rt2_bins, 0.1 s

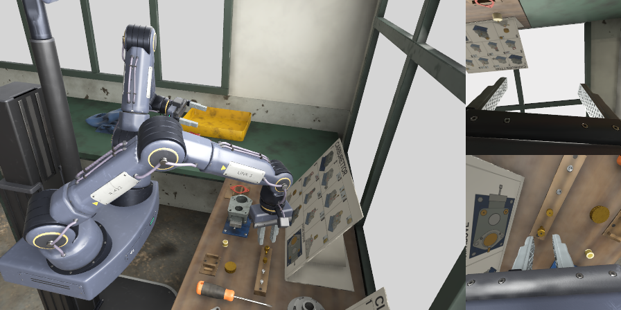R 559 14 79, -1 3 -100, -88 -48 -1, 28. L 218 477 230, 98 1 -18, 2 98 18, 110. Base. Camera 564 -691 757, -14 85 -50, 98 20 5

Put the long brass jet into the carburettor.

0 128 128 128 127 128 129 191 128 128 128 128 128 128 0 128 128 128
